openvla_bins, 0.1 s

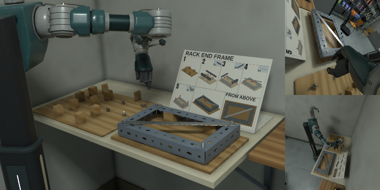R 26 -45 1586, 6 93 36, 12 35 -93, 16, tips 15 24 124, 15 68 125, 6 43 74, -10 40 66, -22 39 60. Base. Camera 633, -7 -94 -34

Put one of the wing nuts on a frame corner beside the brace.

122 129 146 126 123 125 34 128 128 128 128 128 128 128 128 128 128 128 128 128 128 128 128 128 128
